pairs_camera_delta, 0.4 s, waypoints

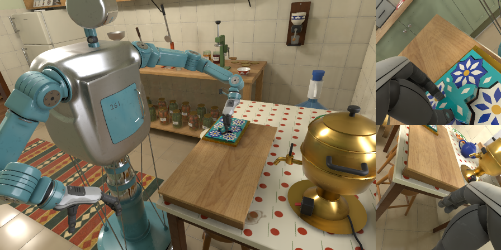R -251 253 612, 8 87 48, 88 -29 39, 96, tips 15 -12 123, 21 106 124, 4 106 125. L 202 7 1137, 9 89 45, 43 -44 79, 7, tips 15 -33 124, 16 -65 126, 7 -44 65. Base. Camera 694, -8 -87 -48

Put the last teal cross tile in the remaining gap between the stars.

R: position x=+0 y=+0 z=+0 thumb thumb_x=+0 thumb_y=+0 thumb_z=+0 index index_x=+0 index_y=+0 index_z=+0 | L: position x=+2 y=+10 z=+5 grip=-7 thumb thumb_x=+1 thumb_y=-6 thumb_z=-1 index index_x=+0 index_y=+5 index_z=-1 middle middle_x=+0 middle_y=+0 middle_z=+0 | base forward=+0 left=+0 turn_left=+0.0
